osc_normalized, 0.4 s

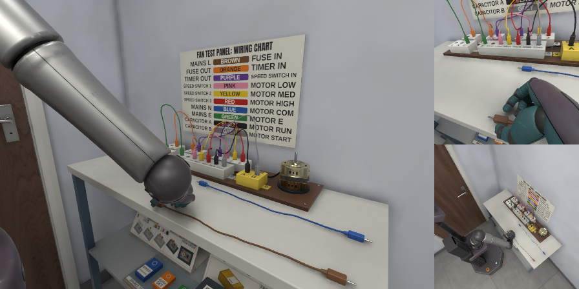R 425 -118 21, -4 69 -72, 100 6 0, 12, tips 15 27 124, 15 66 125, 7 43 74, -10 40 67, -22 39 59. Base. Camera 107 -543 302, 77 59 -25, 60 -80 0

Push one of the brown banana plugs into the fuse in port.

[0.006, 0.008, -0.038, 0.000, 0.000, 0.000, 0.94, 0.000, 0.048, 0.001, 0.008, -0.043, 0.000, 0.000, 0.000, 0.000, 0.000, 0.000, 0.000, 0.000, 0.000, 0.000, 0.000, 0.000, 0.000]
